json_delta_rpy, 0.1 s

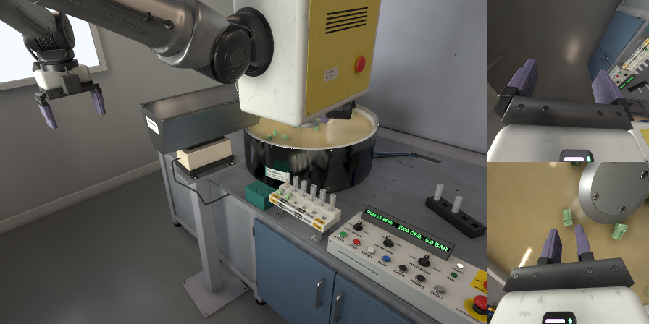R 357 -654 277, 33 30 -90, 68 -74 0, 26. L 313 437 634, 0 0 -100, 0 -100 0, 94. Base. Camera -438 622 858, 65 -59 -48, -69 -72 -6

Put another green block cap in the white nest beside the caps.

{"right": {"position": {"x": 1.5, "y": 1.9, "z": -8.1}}}
